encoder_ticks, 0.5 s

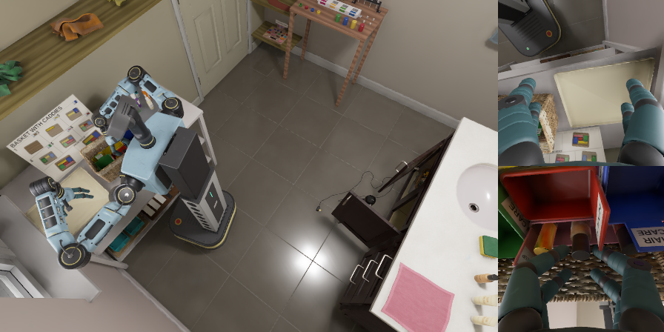R joints 97 32 -110 101 -57 70 -1, 364 -44 887, -41 24 -88, -52 -86 0, 29, tips 19 -23 131, 19 22 131, -19 21 130, -19 -21 130. L joints 133 88 -114 131 -77 100 105, 346 315 1022, 4 -3 -100, 50 87 0, 112, tips 19 66 131, 19 -66 131, -19 -66 131, -19 66 131. Torso joints 664. Base. Camera -587 424 2210, 17 -41 -90, -94 -33 -3
3150,2408,793,3199,1394,2849,2041,29,19,-23,131,19,22,131,-19,21,130,-19,-21,130,3559,3045,750,3541,1173,3185,3242,112,19,66,131,19,-66,131,-19,-66,131,-19,66,131,664,0,0,2048

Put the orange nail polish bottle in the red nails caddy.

3217,2447,806,3230,1437,2888,2062,29,19,-23,131,19,22,131,-19,22,131,-19,-22,131,3561,3045,751,3541,1175,3186,3243,112,19,66,131,19,-66,131,-19,-66,131,-19,66,131,663,0,0,2048
